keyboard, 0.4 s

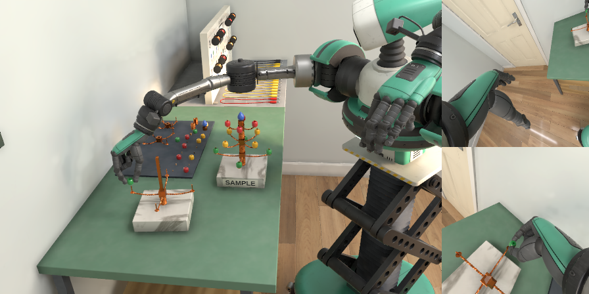R -285 590 944, 5 97 -25, -98 0 -20, 4, tips 15 34 124, 16 61 125, 6 45 62, -11 43 56, -22 42 51. L 292 350 673, 0 100 0, 86 0 51, 96, tips 15 12 123, 21 -106 124, 4 -106 125, -13 -107 122, -28 -104 102. Base. Camera 1537, -3 47 88, 100 6 0

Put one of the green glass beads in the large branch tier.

R> f5 s1 x4
